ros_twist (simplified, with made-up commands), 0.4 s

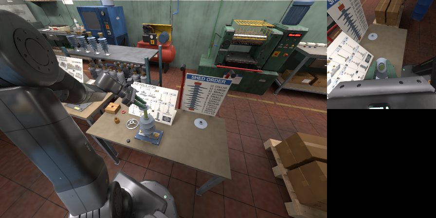R 186 -434 332, -61 -36 -71, -51 86 0, 26. Base. Head -62 45. Camera -132 -74 763, 33 -63 -71, -89 -46 0

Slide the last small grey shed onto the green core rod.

twist: {linear: {x: -0.005, y: -0.003, z: -0.014}, angular: {x: 0.00, y: 0.00, z: 0.00}}
gripper: {position: 0.018}
cmd_vel: {linear: {x: 0.000, y: 0.000}, angular: {z: 0.000}}
head: {pan: 0.00, tilt: 0.00}
